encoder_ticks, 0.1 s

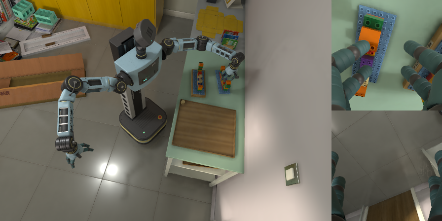R joints 32 131 -57 84 -54 79 50, 216 -671 228, 0 0 -100, 0 100 0, 112, tips 19 -66 131, 19 66 131, -19 66 131, -19 -66 131. L joints 79 62 -64 71 -101 104 -116, 516 461 173, -2 1 -100, -54 -84 0, 40, tips 19 28 131, 19 -28 131, -19 -28 131, -19 27 131. Torso joints 640. Base. Camera 741 -612 1358, -28 39 -88, 75 66 5
2411,3534,1394,2999,1435,2944,2617,112,19,-66,131,19,66,131,-19,66,131,-19,-66,131,2943,2755,1316,2859,900,3231,729,40,19,28,131,19,-28,131,-19,-28,131,-19,27,131,640,0,0,2048

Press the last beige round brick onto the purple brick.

2411,3534,1394,2999,1436,2944,2616,112,19,-66,131,19,66,131,-19,66,131,-19,-66,131,2926,2753,1323,2924,918,3245,939,40,19,28,131,19,-28,131,-19,-28,132,-19,27,131,640,0,0,2048
